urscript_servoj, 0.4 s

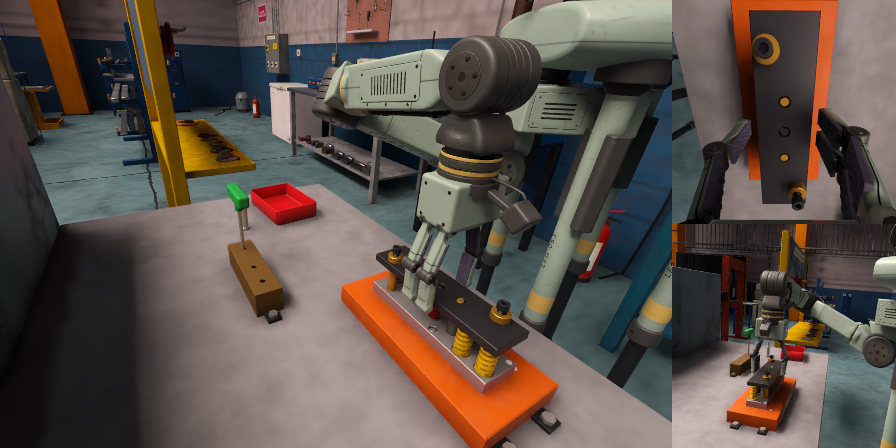R joints -5 110 -72 114 -65 97 -2, 387 379 108, 0 0 -100, 81 58 0, 72. Torso joints 602. Base. Camera 497 738 364, 8 -89 -45, -99 -10 3
servoj([-0.0893, 1.9232, -1.2642, 1.9814, -1.1265, 1.6896, -0.0411])
rq_move(102)
set_torso([0.602])
set_base([0.000, 0.000, 0.0000])

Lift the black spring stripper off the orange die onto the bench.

rq_move(166)
set_base([0.000, 0.000, -0.0002])
